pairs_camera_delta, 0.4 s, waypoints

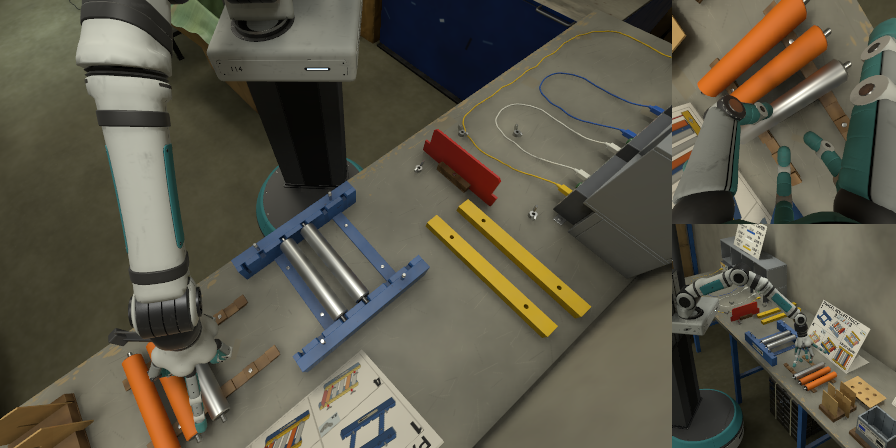R -272 259 599, -21 60 77, 77 -39 51, 53, tips 0 -35 147, 113 -37 129, 20 28 147, -20 28 146, -113 -36 129. Camera 721, -7 -44 -90

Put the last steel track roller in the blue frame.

position x=-10 y=+36 z=+42 rotation rx=-0.3 ry=+0.0 rz=+0.1 grip=+1 index index_x=-1 index_y=+0 index_z=+0 middle middle_x=+0 middle_y=+0 middle_z=-1 ring ring_x=+0 ring_y=+0 ring_z=+0 little little_x=+0 little_y=+0 little_z=+0
